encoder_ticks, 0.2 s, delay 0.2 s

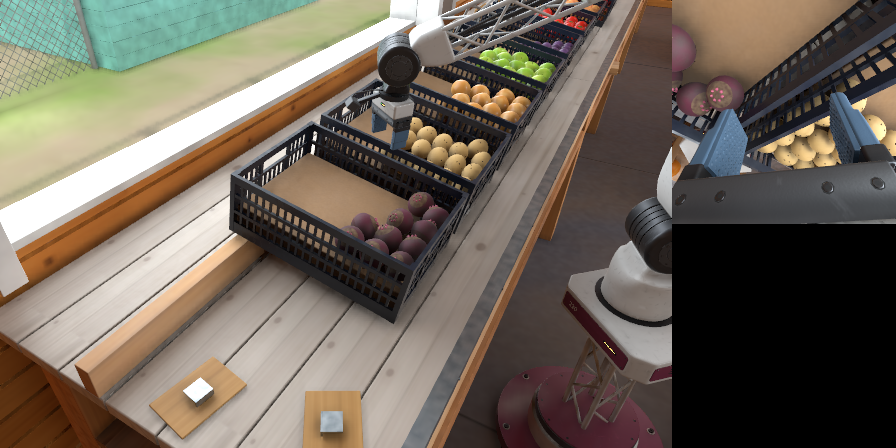R joints 19 -1 16 100 -5 62 -31, 698 -255 283, 2 -9 -100, 24 -97 10, 76. Camera 1093 799 824, -20 -79 -58, -97 24 0
2269,2036,2233,3188,1988,2750,1694,76

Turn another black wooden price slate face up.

2167,2064,2235,3161,1995,2765,1851,76
